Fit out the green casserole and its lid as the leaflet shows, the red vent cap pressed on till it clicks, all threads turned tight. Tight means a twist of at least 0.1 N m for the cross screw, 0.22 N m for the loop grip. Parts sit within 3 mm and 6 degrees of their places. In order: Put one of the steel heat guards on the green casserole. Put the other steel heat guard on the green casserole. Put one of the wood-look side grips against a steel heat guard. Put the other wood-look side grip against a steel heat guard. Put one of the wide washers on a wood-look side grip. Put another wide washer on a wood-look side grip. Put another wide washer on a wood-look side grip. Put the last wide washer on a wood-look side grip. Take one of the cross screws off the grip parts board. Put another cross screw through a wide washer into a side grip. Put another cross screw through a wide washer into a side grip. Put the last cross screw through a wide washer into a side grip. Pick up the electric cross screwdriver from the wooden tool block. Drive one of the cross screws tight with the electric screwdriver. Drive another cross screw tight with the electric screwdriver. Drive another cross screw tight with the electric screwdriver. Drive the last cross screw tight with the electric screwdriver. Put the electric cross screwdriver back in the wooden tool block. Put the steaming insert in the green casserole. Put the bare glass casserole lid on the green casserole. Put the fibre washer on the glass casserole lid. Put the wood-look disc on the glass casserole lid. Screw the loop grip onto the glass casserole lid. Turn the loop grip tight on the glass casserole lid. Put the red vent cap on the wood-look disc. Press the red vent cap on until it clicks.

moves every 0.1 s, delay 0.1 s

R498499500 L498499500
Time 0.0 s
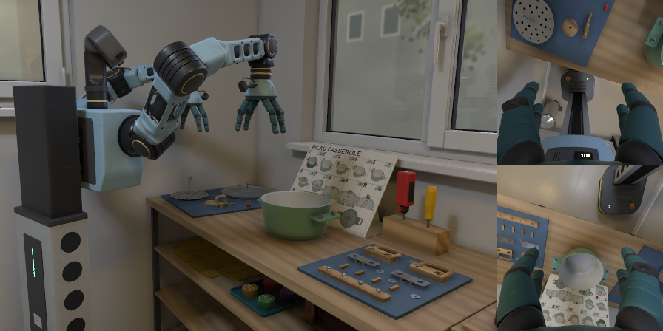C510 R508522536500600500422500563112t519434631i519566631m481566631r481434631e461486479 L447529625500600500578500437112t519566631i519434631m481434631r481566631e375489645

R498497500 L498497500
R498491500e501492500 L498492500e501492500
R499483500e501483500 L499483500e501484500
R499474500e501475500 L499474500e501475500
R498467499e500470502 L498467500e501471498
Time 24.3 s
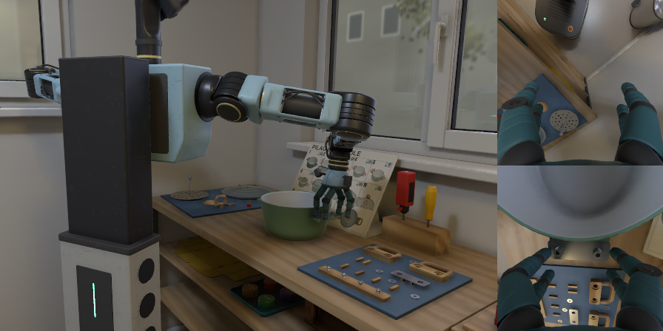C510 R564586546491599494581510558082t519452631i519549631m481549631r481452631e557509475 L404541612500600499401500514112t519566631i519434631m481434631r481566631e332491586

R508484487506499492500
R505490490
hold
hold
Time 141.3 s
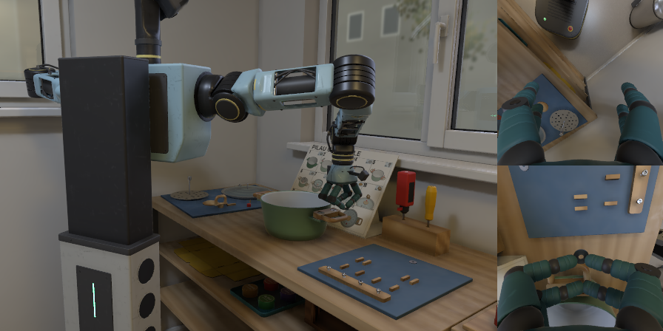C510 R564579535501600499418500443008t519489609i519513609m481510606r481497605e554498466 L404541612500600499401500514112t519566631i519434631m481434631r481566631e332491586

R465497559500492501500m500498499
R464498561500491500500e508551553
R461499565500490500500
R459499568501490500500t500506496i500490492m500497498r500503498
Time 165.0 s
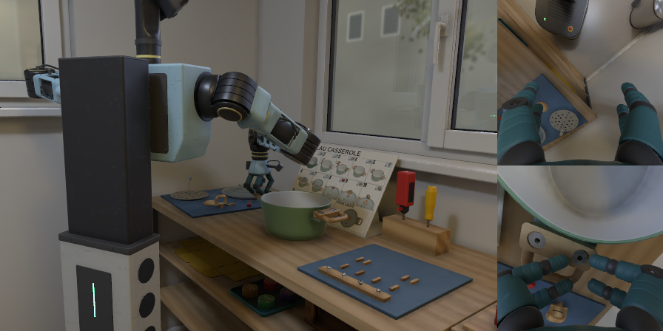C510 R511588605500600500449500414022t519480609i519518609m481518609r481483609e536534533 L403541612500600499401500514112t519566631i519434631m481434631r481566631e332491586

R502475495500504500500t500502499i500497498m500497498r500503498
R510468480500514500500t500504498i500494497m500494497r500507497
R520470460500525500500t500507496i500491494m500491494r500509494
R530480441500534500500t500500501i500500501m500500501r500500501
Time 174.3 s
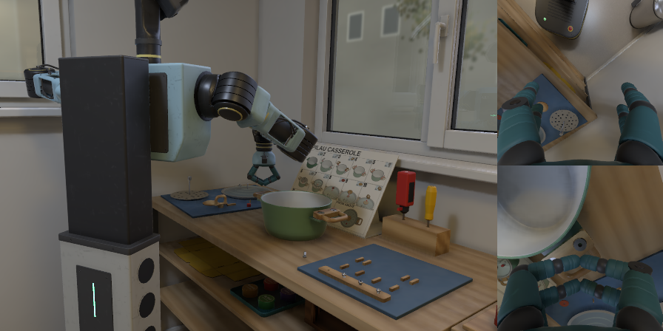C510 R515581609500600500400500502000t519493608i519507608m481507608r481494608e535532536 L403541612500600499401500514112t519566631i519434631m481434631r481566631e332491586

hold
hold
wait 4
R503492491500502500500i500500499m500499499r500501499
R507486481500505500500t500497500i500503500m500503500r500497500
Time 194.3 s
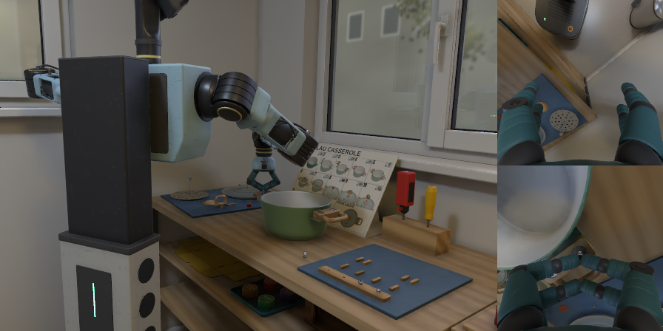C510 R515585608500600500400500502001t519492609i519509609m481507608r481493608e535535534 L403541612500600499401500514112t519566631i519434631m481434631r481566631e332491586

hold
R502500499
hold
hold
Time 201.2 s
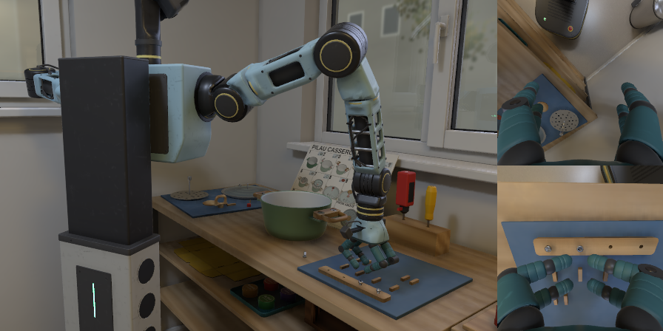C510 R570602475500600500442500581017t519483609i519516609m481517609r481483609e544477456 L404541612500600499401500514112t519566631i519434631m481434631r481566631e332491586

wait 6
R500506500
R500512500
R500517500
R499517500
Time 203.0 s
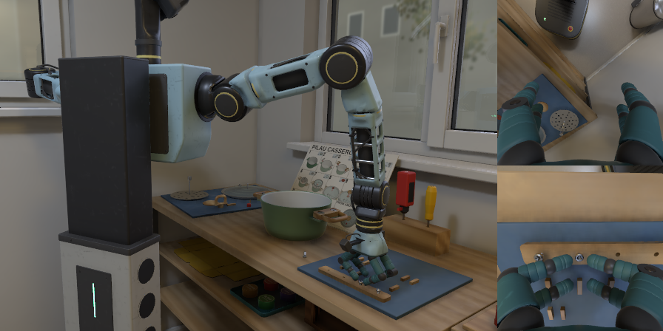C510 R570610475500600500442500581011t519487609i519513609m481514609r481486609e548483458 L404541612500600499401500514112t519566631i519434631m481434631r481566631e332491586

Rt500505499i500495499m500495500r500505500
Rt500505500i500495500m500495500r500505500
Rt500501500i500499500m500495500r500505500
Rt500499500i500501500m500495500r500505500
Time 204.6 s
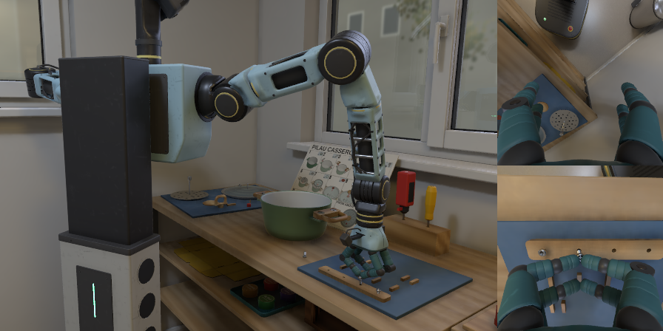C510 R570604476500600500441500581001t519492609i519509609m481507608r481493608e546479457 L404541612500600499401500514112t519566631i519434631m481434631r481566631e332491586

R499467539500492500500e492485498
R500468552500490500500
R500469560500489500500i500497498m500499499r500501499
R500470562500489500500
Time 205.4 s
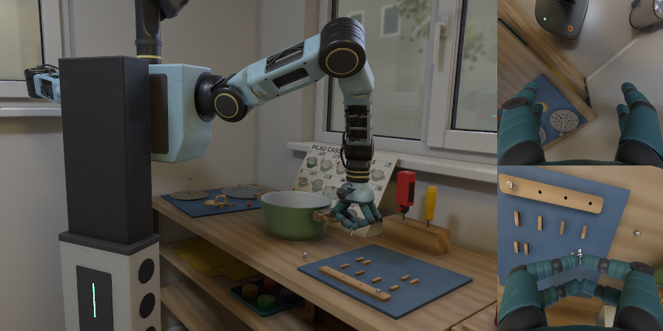C510 R571584510500600500425501566001t519492609i519509609m481507608r481493608e546478459 L404541612500600499401500514112t519566631i519434631m481434631r481566631e332491586

R488476560501489500500
R481481558501489500500
R477485556500490500500
R474490555500490500500
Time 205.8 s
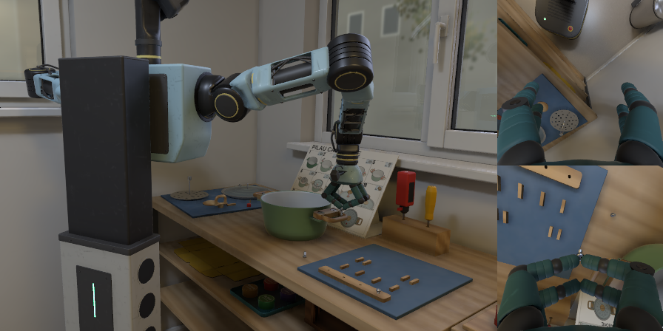C510 R566578529500600500417500556001t519492609i519509609m481507608r481493608e551487463 L404541612500600499401500514112t519566631i519434631m481434631r481566631e332491586

R473493555500490500500
R472495558501490500500
R471497561501489500500e509575543
R470498564501489500500e503572554
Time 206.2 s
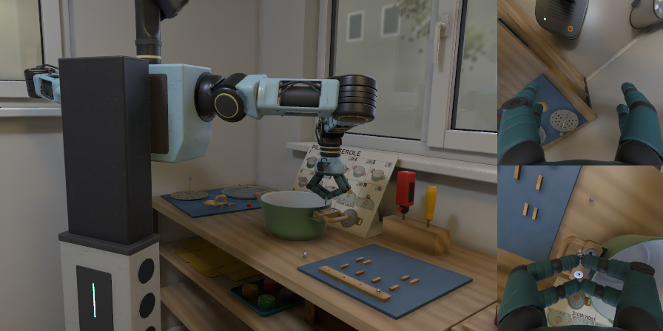C510 R558576547500600500411500546001t519492609i519509609m481507608r481493608e556508472 L404541612500600499401500514112t519566631i519434631m481434631r481566631e332491586

R468499566501488500500e497563564
R467499568501488500500
R466500568500488499500
R467500567501488499500
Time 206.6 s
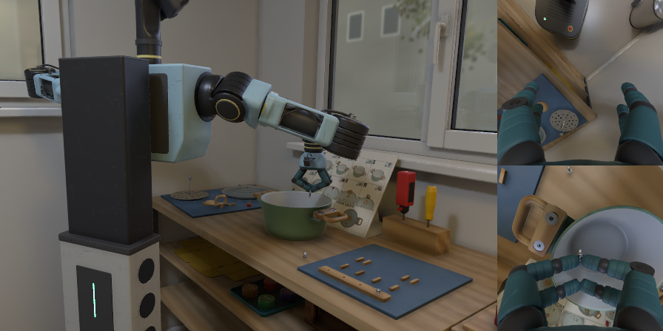C510 R549576569499600500406499534001t519492609i519509609m481507608r481493608e555527493 L404541612500600499401500514112t519566631i519434631m481434631r481566631e332491586

R467500567501488499500
R467499567501488499500
R467499567501488499500
R467500567501488499500
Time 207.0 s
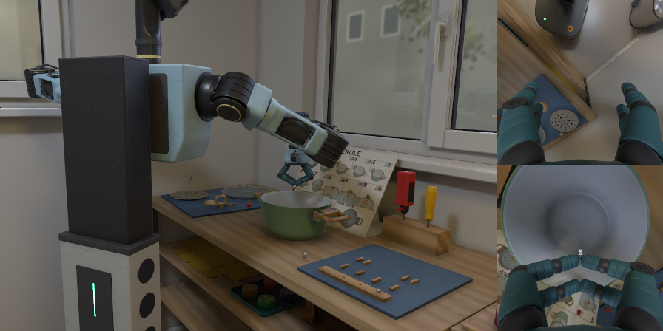C510 R539576591499600499402500522001t519492609i519509609m481507608r481493608e548532516 L403541612500600499401500514112t519566631i519434631m481434631r481566631e332491586

R468500566501488499500
R470502562501488499500
R473504556502489499500
R482512540502491499500
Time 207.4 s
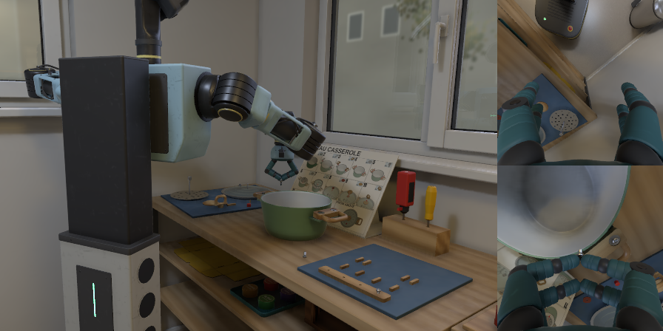C510 R529576612500600498400500509001t519492609i519509609m481507608r481493608e536529537 L403541612500600499401500514112t519566631i519434631m481434631r481566631e332491586

R490519523502493500500
R497518508
hold
R502505499
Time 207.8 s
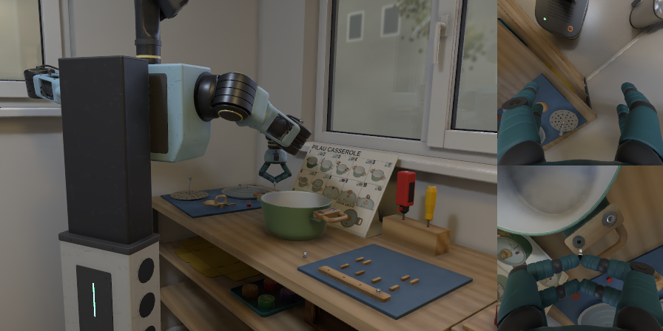C510 R526581618500600499400500502001t519492609i519509609m481507608r481493608e531528542 L403541612500600499401500514112t519566631i519434631m481434631r481566631e332492586

hold
hold
hold
hold
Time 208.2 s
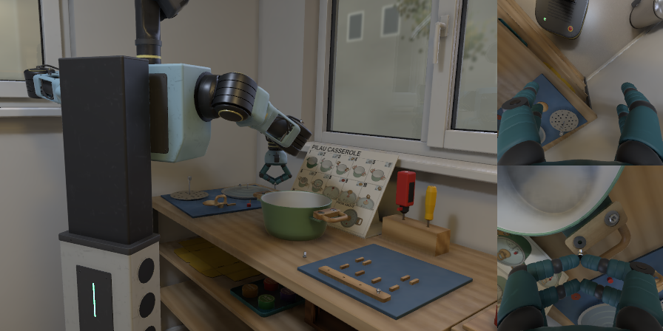C510 R526581618500600500400500502001t519492609i519509609m481507608r481493608e531529542 L403541612500600499401500514112t519566631i519434631m481434631r481566631e332492586

hold
R501500497
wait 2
R501499498
hold
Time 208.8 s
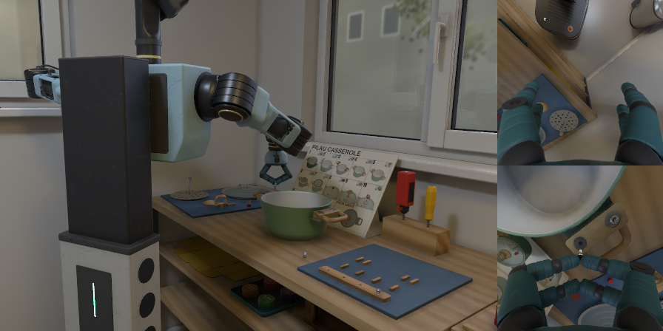C510 R527581618500600500400500502001t519492609i519509609m481507608r481493608e531529541 L403541612500600499401500514112t519566631i519434631m481434631r481566631e332492586

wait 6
R500501496
R499503493
R500505493
R500505494
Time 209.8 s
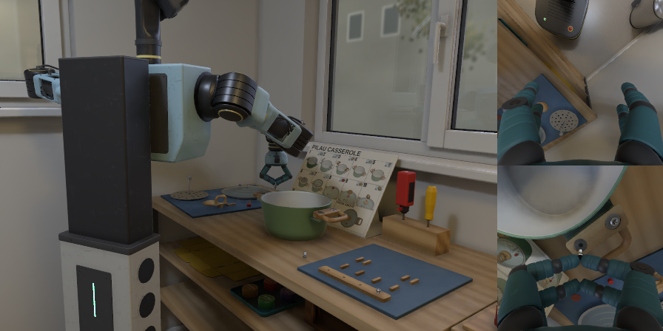C510 R526582617500600500400500502001t519492609i519509609m481507608r481493608e532530540 L403541612500600499401500514112t519566631i519434631m481434631r481566631e332492586

hold
R500502498
hold
hold
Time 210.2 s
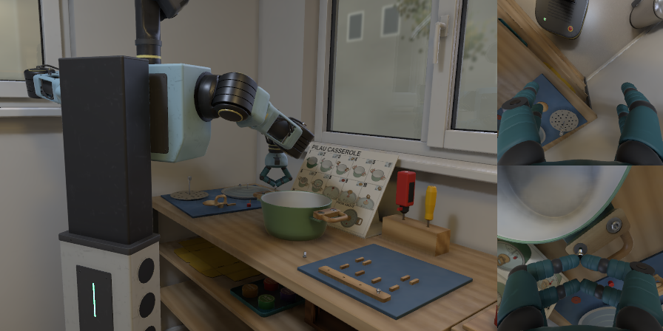C510 R526583616500600500400500502001t519492609i519509609m481507608r481493608e532530540 L403541612500600499401500514112t519566631i519434631m481434631r481566631e332492586

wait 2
R500501498
R499502498
hold
R500502499
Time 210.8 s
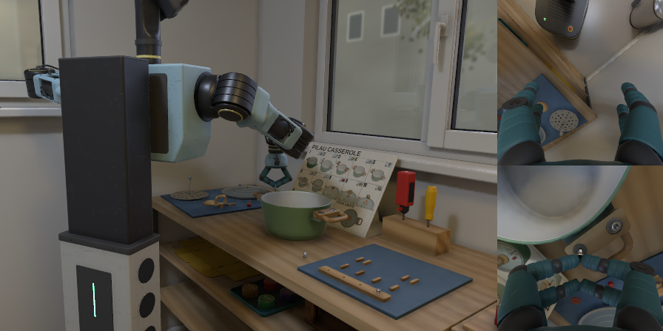C510 R526584616500600500400500502001t519492609i519509609m481507608r481493608e532530540 L403541612500600499401500514112t519566631i519434631m481434631r481566631e332492586

R500502499
R500502499
hold
R501501498
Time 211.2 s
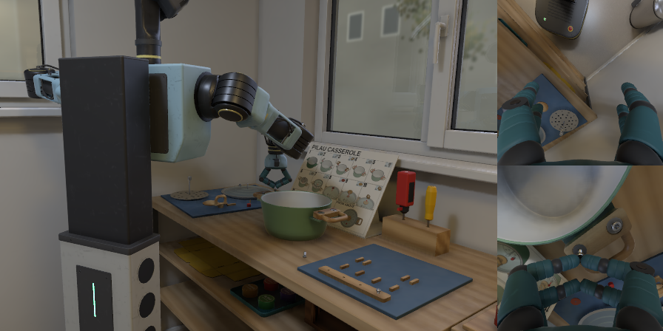C510 R526585616500600500400500502001t519492609i519509609m481507608r481493608e532531540 L403541612500600499401500514112t519566631i519434631m481434631r481566631e332492586

hold
hold
R501500499
R500501499
R500502499
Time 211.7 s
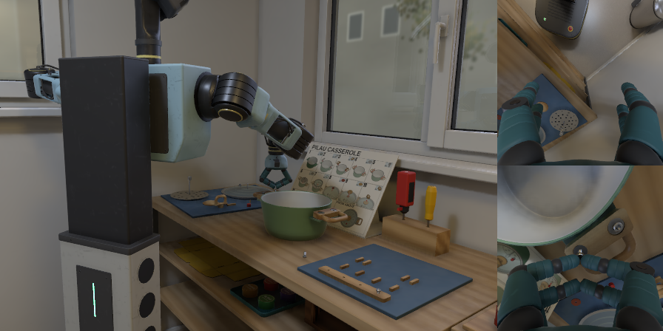C510 R526585616500600500400500502001t519492609i519509609m481507608r481493608e532531539 L403541612500600499401500514112t519566631i519434631m481434631r481566631e332492586

R500503499t500502498i500497499
R500504498
R500499499
hold
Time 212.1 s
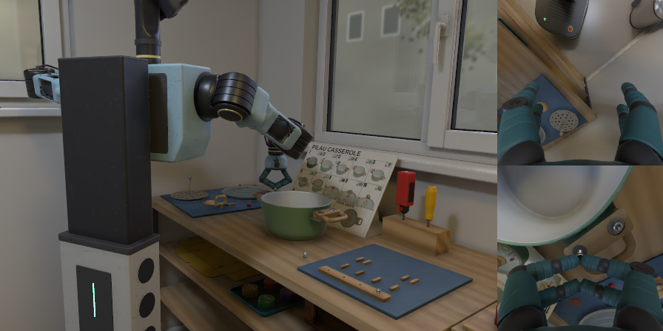C510 R526585616500600500400500502001t519492608i519509609m481507608r481493608e532531540 L403541612500600499401500514112t519566631i519434631m481434631r481566631e332491586

R501499499
hold
hold
hold
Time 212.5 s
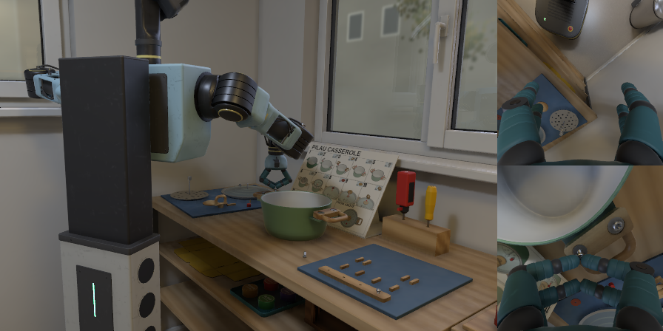C510 R526585616500600500400500502001t519492608i519509610m481507608r481493608e532531540 L403541612500600499401500514112t519566631i519434631m481434631r481566631e332492586

hold
R501500498
R500500498
hold
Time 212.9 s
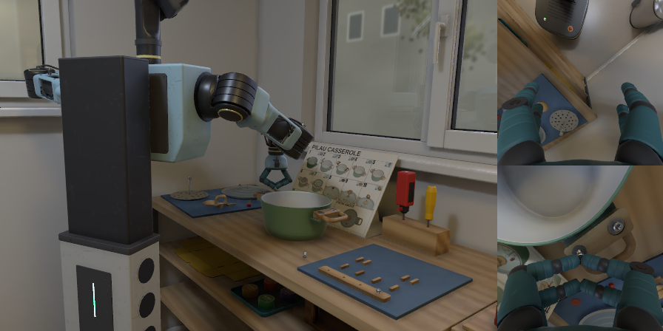C510 R526585616500600500400500502001t519492608i519509610m481507608r481493608e532531539 L403541612500600499401500514112t519566631i519434631m481434631r481566631e332492586

hold
R499500499
R500500499
hold
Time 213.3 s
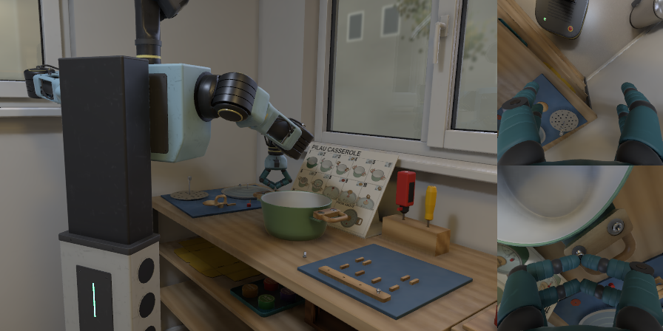C510 R526585616500600500400500502000t519492608i519509610m481507608r481493608e532531539 L403541612500600499401500514112t519566631i519434631m481434631r481566631e332492586

R502500499t500501501i500496497
hold
R502500498
R502500498
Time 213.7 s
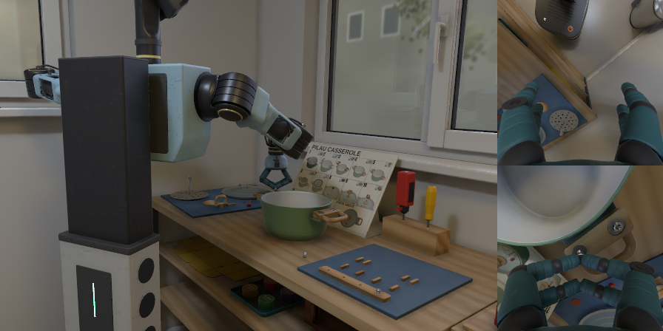C510 R526585616500600500400500502001t519492609i519509610m481507608r481493608e532531540 L403541612500600499401500514112t519566631i519434631m481434631r481566631e332492586

hold
R500500499
hold
hold
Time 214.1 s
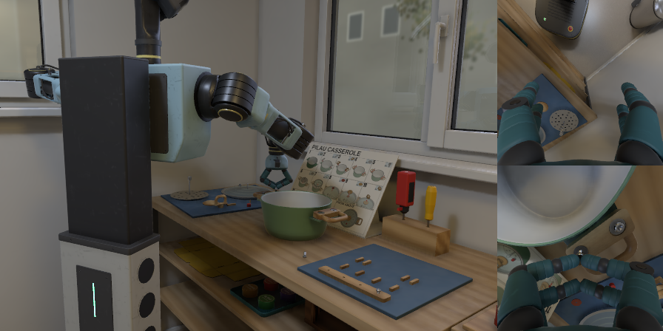C510 R527585616500600500400500502001t519492610i519509609m481507608r481493608e532531539 L403541612500600499401500514112t519566631i519434631m481434631r481566631e332492586

hold
hold
R499501499
hold
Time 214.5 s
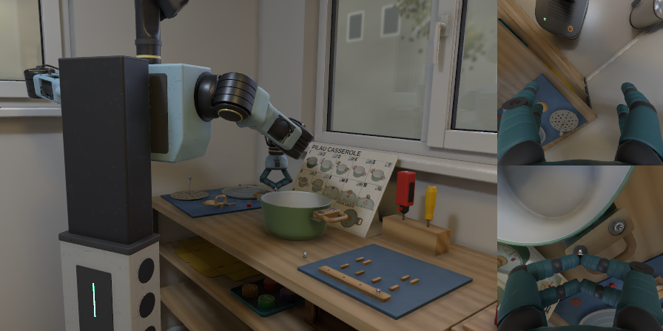C510 R527585616500600500400500502001t519492610i519509609m481507608r481493608e532531540 L403541612500600499401500514112t519566631i519434631m481434631r481566631e332492586

R500502498
R500503498
R500500499
hold
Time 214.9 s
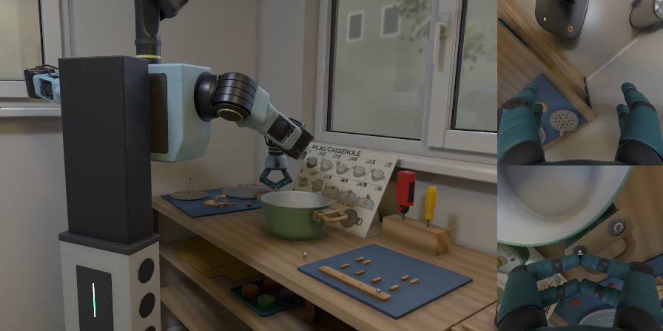C510 R526585616500600500400500502001t519492609i519509609m481507608r481493608e532531540 L403541612500600499401500514112t519566631i519434631m481434631r481566631e332491586

hold
hold
hold
hold
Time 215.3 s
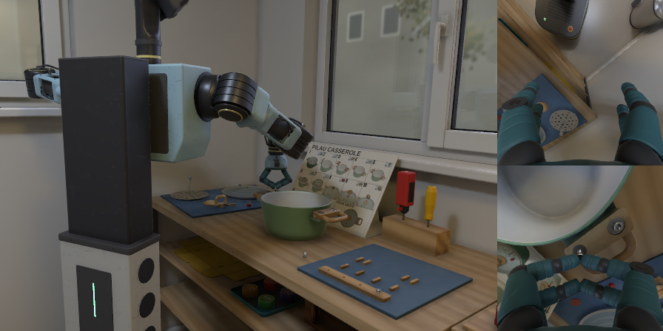C510 R526585616500600500400500502001t519492609i519509609m481507608r481493608e532531540 L403541612500600499401500514112t519566631i519434631m481434631r481566631e332492586

hold
R500499498
R500498498
hold
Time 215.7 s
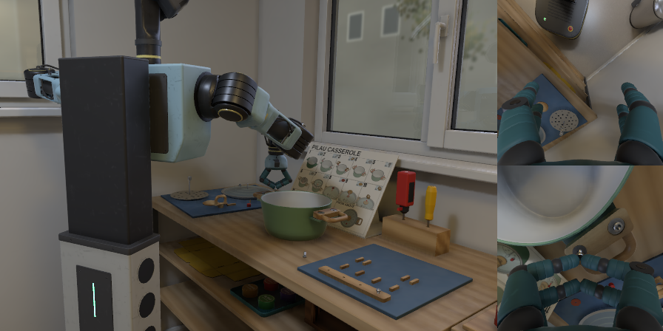C510 R526585616500600500400500502001t519492610i519508609m481507608r481493608e532531539 L403541612500600499401500514112t519566631i519434631m481434631r481566631e332492586

R501498498
hold
R500500498
R500501498
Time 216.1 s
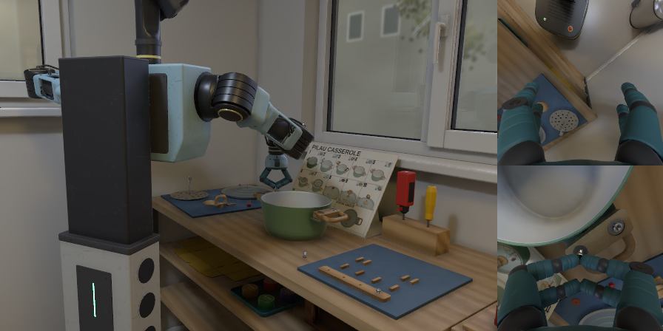C510 R526585616500600500400500502000t519491610i519508609m481507608r481493608e532531539 L403541612500600499401500514112t519566631i519434631m481434631r481566631e332492586

hold
R500501498
R499500499
hold
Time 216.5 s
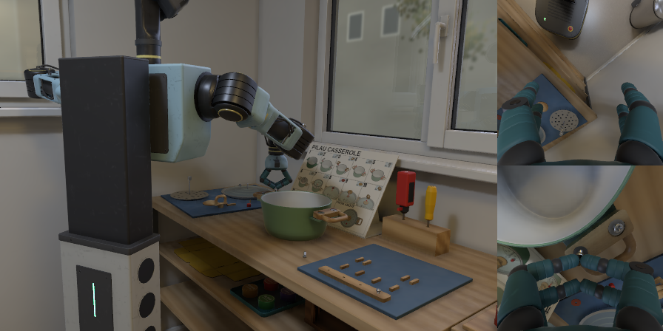C510 R526585616500600500400500502000t519491610i519508609m481507608r481493608e532531539 L403541612500600499401500514112t519566631i519434631m481434631r481566631e332492586

Rt500502497i500498498
hold
hold
R501499498
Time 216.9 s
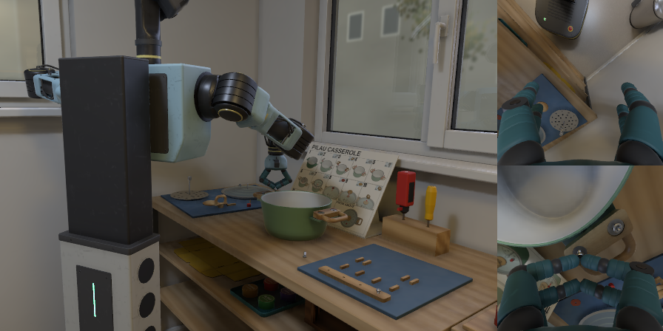C510 R526585616500600500400500502001t519492608i519509609m481507608r481493608e532531539 L403541612500600499401500514112t519566631i519434631m481434631r481566631e332492586

R502500498
hold
R502500499
hold
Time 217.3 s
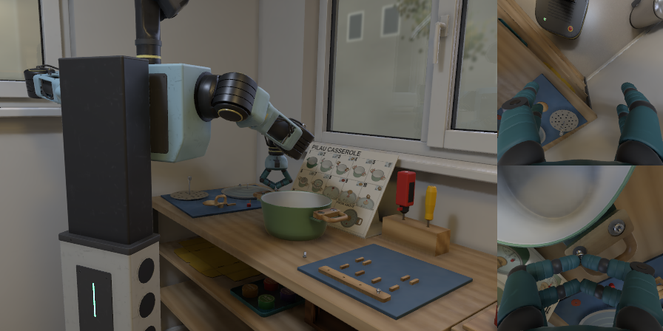C510 R527585616500600500400500502001t519492608i519509609m481507608r481493608e532531539 L403541612500600499401500514112t519566631i519434631m481434631r481566631e332492586

R500499499t500501500
hold
hold
hold
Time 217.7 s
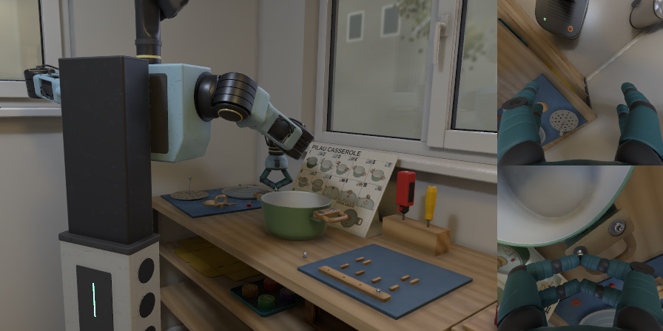C510 R527585616500600500400500502001t519492609i519509609m481507608r481493608e532531539 L403541612500600499401500514112t519566631i519434631m481434631r481566631e332492586

hold
R500500498
hold
R500501499
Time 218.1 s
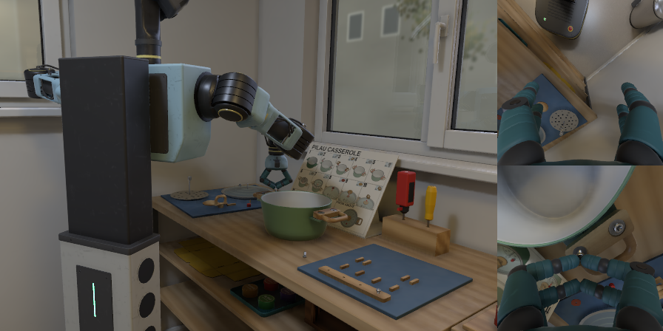C510 R527585616500600500400500502001t519492609i519509609m481507608r481493608e533531539 L403541612500600499401500514112t519566631i519434631m481434631r481566631e332492586

R500501499
R500502499
R500502498
R500503498
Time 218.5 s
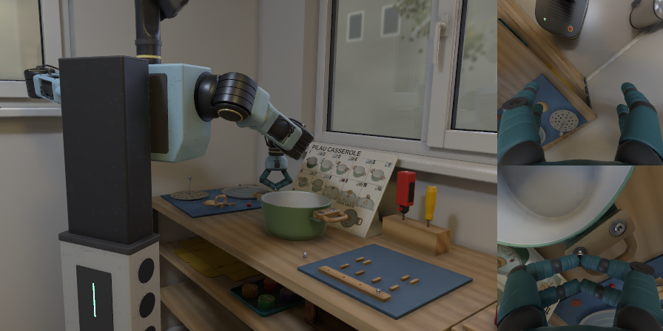C510 R526586616500600500400500502001t519492609i519509609m481507608r481493608e532531539 L403541612500600499401500514112t519566631i519434631m481434631r481566631e332492586

hold
R500502499
hold
hold
